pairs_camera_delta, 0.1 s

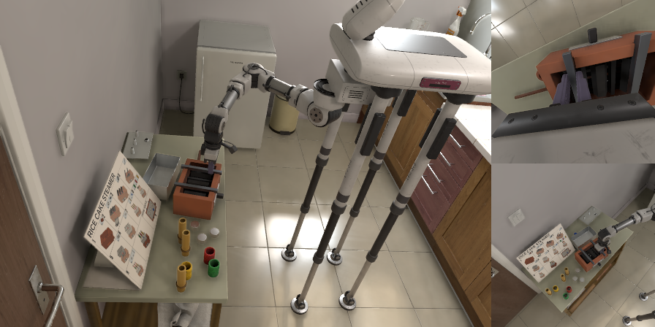R -140 23 1541, -11 77 63, -11 62 -77, 13. Base. Camera 1113, 12 -77 -62

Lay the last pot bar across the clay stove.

position x=+0 y=+1 z=+0 rotation rx=+0.0 ry=-0.2 rz=+0.2 grip=+15 | base forward=+0 left=+0 turn_left=+0.0
